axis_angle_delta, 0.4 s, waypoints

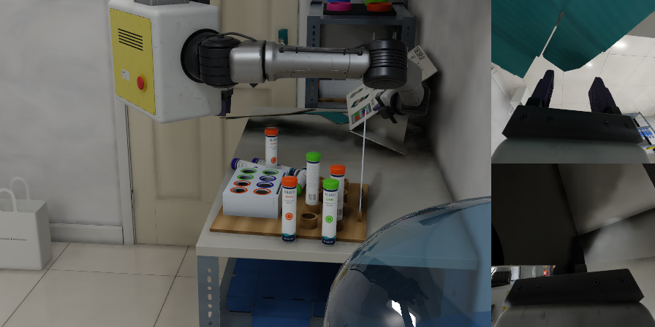R 621 -155 1003, 15 93 -35, 48 -38 -79, 3. L 322 265 941, -8 -9 -99, -67 -73 12, 60. Base. Camera -741 -1607 1528, 49 80 -34, 85 -52 0

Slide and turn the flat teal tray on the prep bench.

right position: 0.0 0.0 0.0; rotation: 0.38 0.92 0.11 0.6; gripper: 0.2
base: 0.0 0.0 0.0
